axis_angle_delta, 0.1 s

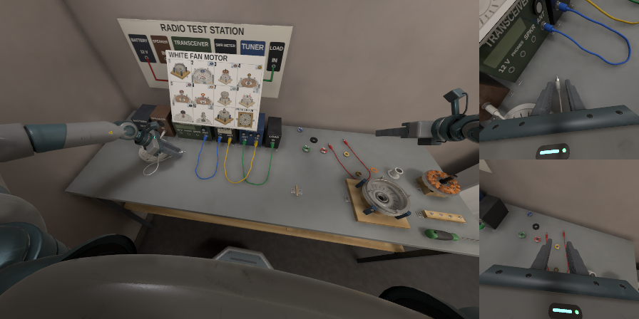R 644 -470 230, 65 12 -75, 18 -98 0, 37. L 585 402 17, 32 -43 -85, -80 -60 0, 33. Base. Camera 126 11 661, 58 9 -81, 15 -99 0

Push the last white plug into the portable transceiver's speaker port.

right position: 0.0 0.0 0.0
left position: 0.1 0.0 -0.1; gripper: 0.0
base: 0.0 0.0 0.0
